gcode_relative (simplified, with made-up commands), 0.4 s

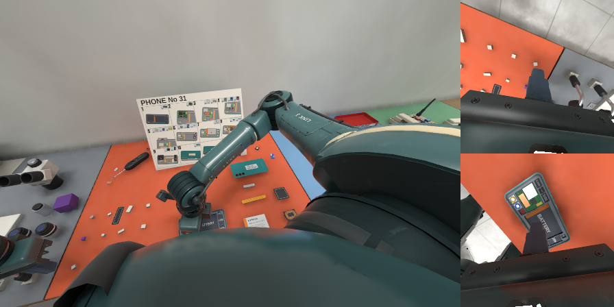R 294 -62 53, 1 1 -100, 80 -60 0, 0. L 396 298 83, 0 -1 -100, 24 97 -1, 0. Base. Head -34 47. Camera 95 -45 558, 56 -39 -73, -56 -83 0

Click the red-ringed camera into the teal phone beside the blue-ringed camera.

T2 G91 G1 X0.0 Y0.0 Z0.0 A0.0 B0.0 C0.0 S0.2
M100 (base) 13.7 27.6 -13.7
